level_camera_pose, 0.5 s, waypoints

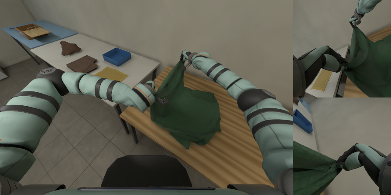R 249 376 652, -1 82 58, -27 -56 78, 0, tips 9 32 104, 18 37 104, 4 43 106. L 33 375 334, 19 94 28, -4 30 -95, 0, tips 11 -33 105, 18 -41 105, 4 -41 105. Base. Head 0 48. Camera 648, 0 78 63, 100 0 0
R562594413499582558473444578000t500500500i500500500m500500500 L508594333519594528496530405000t500500500i500500500m500500500 B500500500 E500500

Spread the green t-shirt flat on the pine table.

R562594414499582558473444578000t509536479i497479487m501487492 Lt506464479i496524486m500511493 E497499
